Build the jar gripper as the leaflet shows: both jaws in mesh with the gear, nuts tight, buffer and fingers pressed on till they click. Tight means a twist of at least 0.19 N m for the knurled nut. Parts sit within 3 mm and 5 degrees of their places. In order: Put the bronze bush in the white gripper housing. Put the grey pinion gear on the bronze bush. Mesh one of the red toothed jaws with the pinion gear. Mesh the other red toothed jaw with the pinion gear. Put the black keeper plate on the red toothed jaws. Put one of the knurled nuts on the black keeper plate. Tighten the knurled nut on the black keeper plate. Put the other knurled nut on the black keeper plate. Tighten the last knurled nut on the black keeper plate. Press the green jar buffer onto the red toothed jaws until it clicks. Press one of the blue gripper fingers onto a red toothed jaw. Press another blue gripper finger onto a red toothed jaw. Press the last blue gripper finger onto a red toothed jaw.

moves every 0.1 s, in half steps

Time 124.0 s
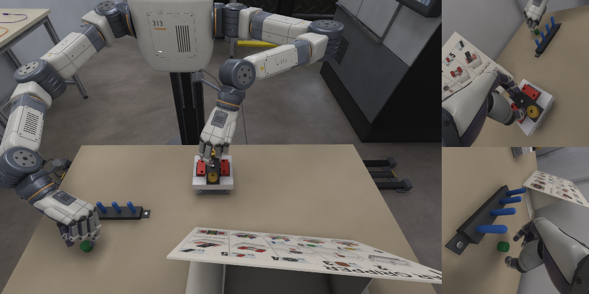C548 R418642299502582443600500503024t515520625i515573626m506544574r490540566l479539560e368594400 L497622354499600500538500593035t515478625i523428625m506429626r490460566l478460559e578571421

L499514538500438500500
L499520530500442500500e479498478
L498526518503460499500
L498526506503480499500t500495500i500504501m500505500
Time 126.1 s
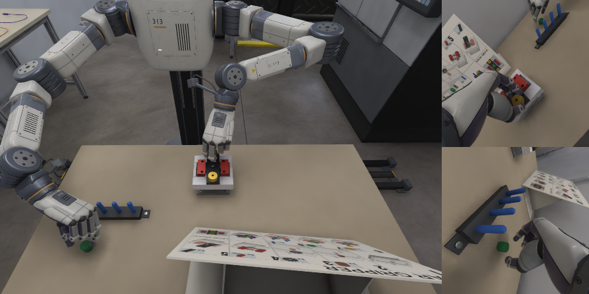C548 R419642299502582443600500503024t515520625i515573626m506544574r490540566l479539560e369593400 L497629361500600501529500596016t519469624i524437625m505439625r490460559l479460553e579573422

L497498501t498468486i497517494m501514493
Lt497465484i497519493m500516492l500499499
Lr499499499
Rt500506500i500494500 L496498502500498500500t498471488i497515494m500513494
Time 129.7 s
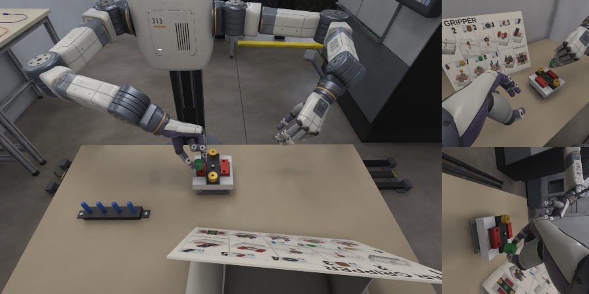C548 R490621347534582454580500560009t515529624i515561626m507545563r490542556l478542551e386586393 L545611364444582514523500597033t515477624i524429625m506429625r490460566l479461559e598576460

R547526530500484500500e534512496
R524526514501490498500
hold
hold
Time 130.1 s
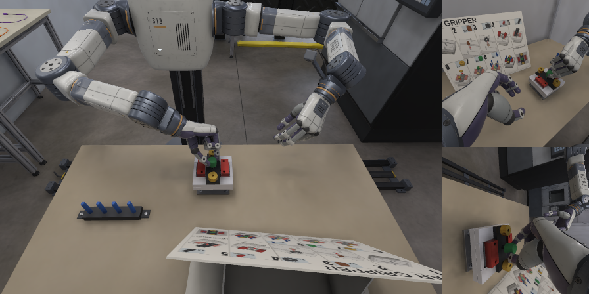C548 R497625351538582457575500566009t515529624i515561626m507545563r490542556l478542551e391588392 L545611364444582514523500597033t515477624i524429625m506429625r490460566l479461559e598576460

hold
hold
R502502501
R503506499
R503512499
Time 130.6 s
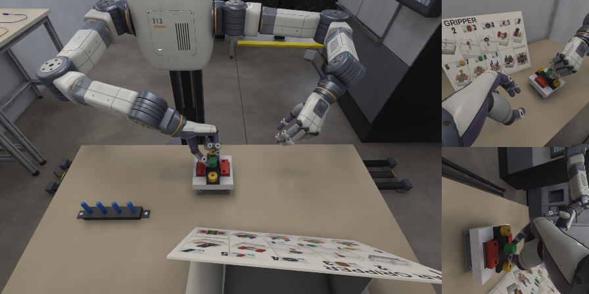C548 R497626351538582457575500566009t515529624i515561626m507545563r490542556l478542551e391588392 L545611364444582514523500597033t515477624i524429625m506429625r490460566l479461559e598576460

R501516498
R500512500
hold
hold
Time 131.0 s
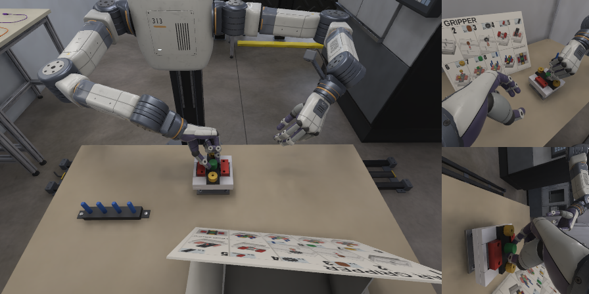C548 R497628351538582457575500566009t515529624i515561626m507545563r490542556l478542551e392590392 L545611364444582514523500597033t515477624i524429625m506429625r490460566l479461559e598576460

R500502500t504525492i505476490r500501500
R500504500t505535484i507466482
R500508500t505537483i507465481
R500512500t505538483i508464481
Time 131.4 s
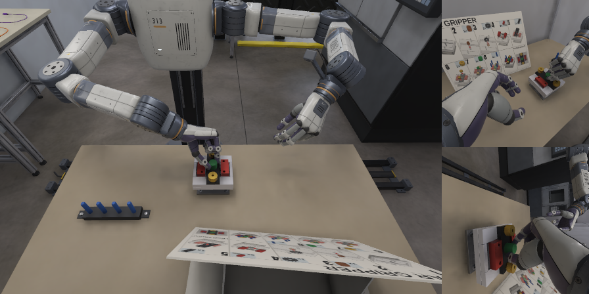C548 R497628351538582457575500566009t515529624i515561626m507545563r490543556l478542551e392590392 L545611364444582514523500597033t515477624i524429625m506429625r490460566l479461559e598576460

R500514500
R500518500
R500522500
R498524499501500503500
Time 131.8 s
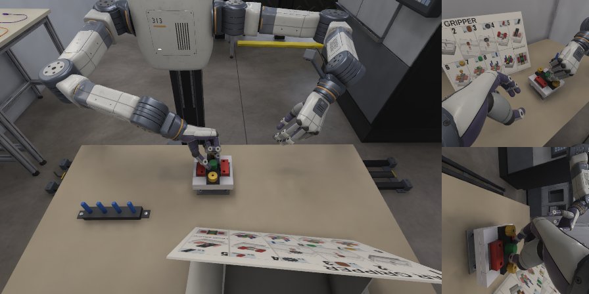C548 R497629351539581456575499566008t512530624i515561625m507545563r490543556l478542551e391591392 L545611364444582513523500597033t515477624i524429625m506429625r490460566l479461559e598576460

R499524497
hold
R501514498
R501508498
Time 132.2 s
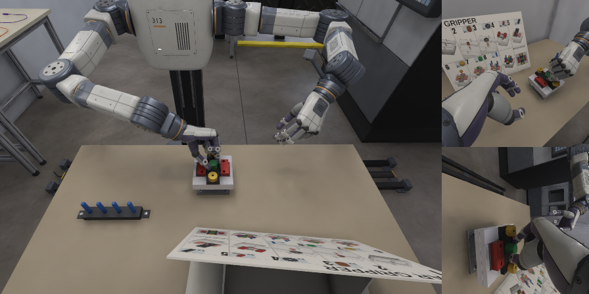C548 R497629351538581456576500566009t512529624i515561625m507545563r490543556l478542551e391591393 L545611364444582513523500597033t515477624i524429625m506429625r490460566l479461559e598576460

R501502498
R501498498
R501496498t506537483i508464480
R501492498
